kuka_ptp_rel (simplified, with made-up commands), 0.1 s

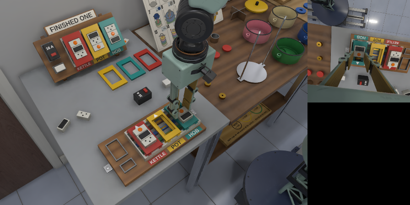R joints 47 38 125 0 17 43, 452 -448 78, 0 0 -100, 100 0 0, 42. Torso joints 146. Base. Camera 829 -112 747, -38 -48 -79, -80 61 1

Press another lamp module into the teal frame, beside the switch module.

GRIP(33.3)
